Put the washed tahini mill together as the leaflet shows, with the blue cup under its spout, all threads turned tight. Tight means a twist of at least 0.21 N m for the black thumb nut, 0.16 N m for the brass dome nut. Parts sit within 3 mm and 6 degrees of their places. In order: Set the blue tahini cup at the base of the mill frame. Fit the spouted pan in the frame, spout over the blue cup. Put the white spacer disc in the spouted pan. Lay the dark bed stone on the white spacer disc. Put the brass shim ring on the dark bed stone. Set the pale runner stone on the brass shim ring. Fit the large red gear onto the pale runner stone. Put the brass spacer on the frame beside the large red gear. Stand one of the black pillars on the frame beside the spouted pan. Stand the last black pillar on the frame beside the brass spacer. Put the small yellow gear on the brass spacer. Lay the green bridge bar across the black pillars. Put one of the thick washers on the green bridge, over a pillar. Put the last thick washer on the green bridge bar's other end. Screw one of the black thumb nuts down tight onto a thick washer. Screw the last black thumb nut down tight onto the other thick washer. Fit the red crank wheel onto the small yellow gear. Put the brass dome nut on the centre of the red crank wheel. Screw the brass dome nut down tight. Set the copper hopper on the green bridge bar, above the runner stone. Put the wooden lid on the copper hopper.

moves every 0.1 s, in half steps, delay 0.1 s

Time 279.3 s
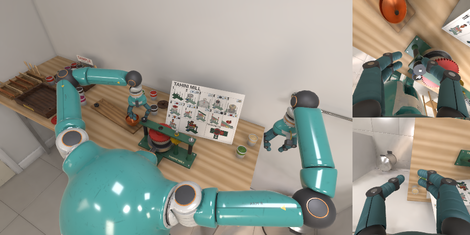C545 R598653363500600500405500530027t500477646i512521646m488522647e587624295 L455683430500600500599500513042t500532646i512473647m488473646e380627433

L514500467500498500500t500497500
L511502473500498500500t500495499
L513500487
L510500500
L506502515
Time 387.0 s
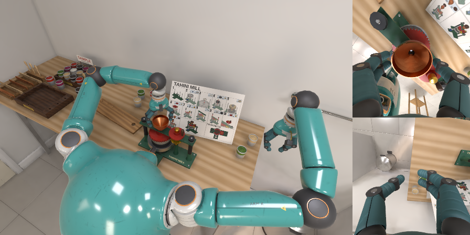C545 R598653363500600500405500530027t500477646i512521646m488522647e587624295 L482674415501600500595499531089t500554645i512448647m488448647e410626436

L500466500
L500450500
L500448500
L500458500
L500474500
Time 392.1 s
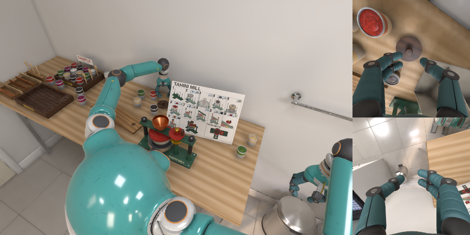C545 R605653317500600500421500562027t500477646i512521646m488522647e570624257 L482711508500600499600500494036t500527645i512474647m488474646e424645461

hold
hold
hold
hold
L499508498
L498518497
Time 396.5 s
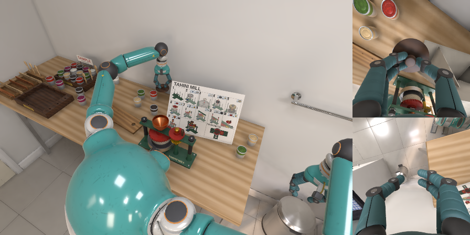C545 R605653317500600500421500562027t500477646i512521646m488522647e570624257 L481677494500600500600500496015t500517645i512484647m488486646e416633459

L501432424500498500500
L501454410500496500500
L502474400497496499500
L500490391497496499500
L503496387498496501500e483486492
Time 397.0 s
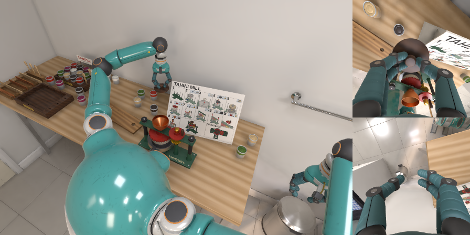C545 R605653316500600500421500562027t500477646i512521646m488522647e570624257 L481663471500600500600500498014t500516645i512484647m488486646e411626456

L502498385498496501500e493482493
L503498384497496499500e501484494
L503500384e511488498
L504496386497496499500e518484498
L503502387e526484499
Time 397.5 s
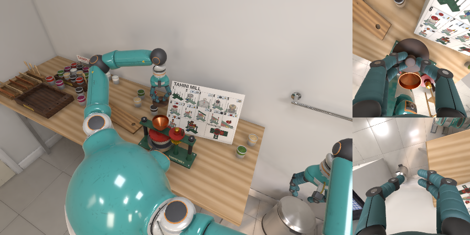C545 R605653317500600500421500562027t500477646i512521646m488522647e570624257 L481662439500600500600500502014t500516645i512484647m488486646e410622455

L503500394497496499500
L503506408
L503504433497498499500
L501504458
L501502480
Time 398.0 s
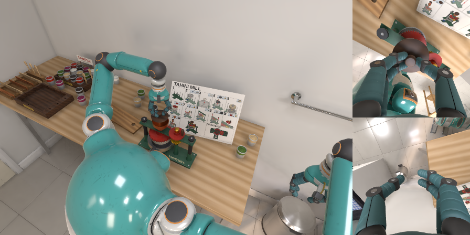C545 R605653316500600500421500562027t500477646i512521646m488522647e570624257 L481663416500600499600500505014t500516645i512484647m488486646e418618454

hold
hold
hold
hold
L501502502
L501506502501500502500
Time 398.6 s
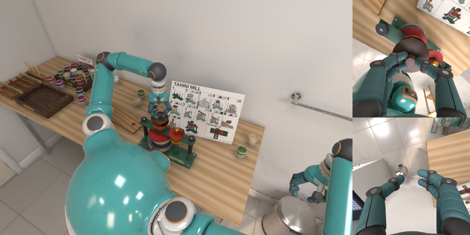C545 R605653317500600500421500562027t500477646i512521646m488522647e570624257 L482663414500600499600500505014t500516645i512484647m488486646e419617454

L504510502504500502500
L504510502506500501500
L503510501504500502500
L503510501
L501508502
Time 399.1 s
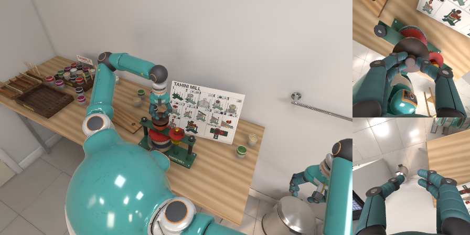C545 R605653317500600500421500562027t500477646i512521646m488522647e570624257 L482666415499600502600501505014t500516645i512484647m488486646e421618454

L500506500
L500506500
L500506500
L500506500
L500504500
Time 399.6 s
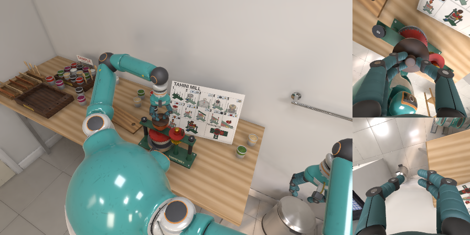C545 R605653317500600500421500562027t500477646i512521646m488522647e570624257 L482668415498600502600502505014t500516645i512484647m488486646e422619455

L500502500
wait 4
Lt500494498i500505498m500503499
Lt500499500i500501500m500501500
Lt500502500i500498500m500499500
Lt500503500i500497500m500497500
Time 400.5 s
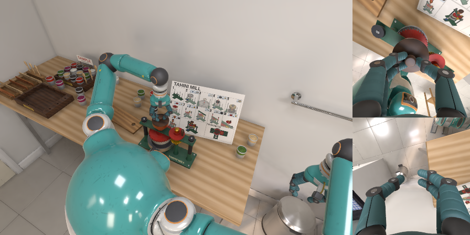C545 R605653317500600500421500562027t500477646i512521646m488522647e570624257 L482668415498600502600502505016t500517646i512484647m488485646e422619455

Lt500504500i500496500m500496500
Lt500505500i500494500m500494500
Li500496500m500495500
Lm500496500
hold
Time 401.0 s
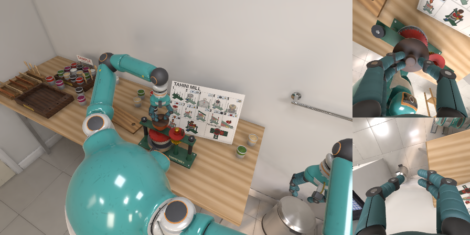C545 R605653317500600500421500562027t500477646i512521646m488522647e570624257 L482668415498600502600502505027t500523646i512478647m488480647e422619455

hold
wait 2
L500494500
L498486501
L494476509
L489468522
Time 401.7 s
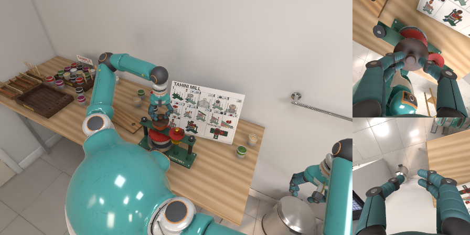C545 R605653317500600500421500562027t500477646i512521646m488522647e570624257 L482666415498600502600502505029t500524646i512478647m488478647e421618455

L478460546
L469458567
L457458585499500498500
L453460595e426506487
L455464594499500498500e437502485
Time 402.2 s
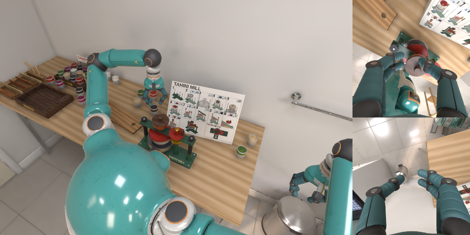C545 R605653317500600500421500562027t500477646i512521646m488522647e570624257 L474655432499600501600501505029t500524646i512478647m488478647e409619453

L460468580
L472478558
L483486536
L494494516
L499498506
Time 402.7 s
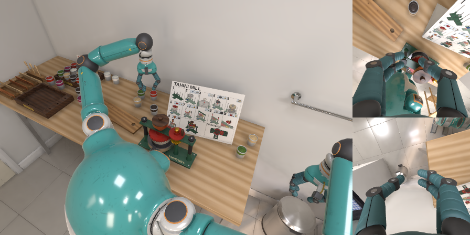C545 R605653317500600500421500562027t500477646i512521646m488522647e570624257 L466649448500600500600500505029t500524646i512478647m488478647e398620451

L500500500
hold
hold
hold
hold
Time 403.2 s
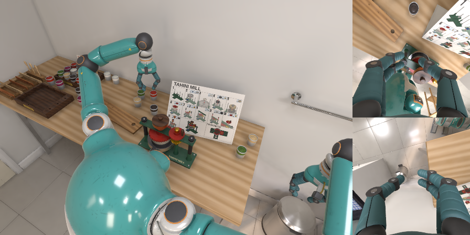C545 R605653317500600500421500562027t500477646i512521646m488522647e570624257 L466649449500600500600500505029t500524646i512478647m488478647e398620451

hold
hold
hold
hold
hold
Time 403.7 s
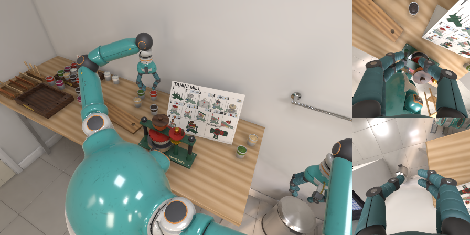C545 R605653317500600500421500562027t500477646i512521646m488522647e570624257 L466649449500600500600500505029t500524646i512478647m488478647e398620451

done
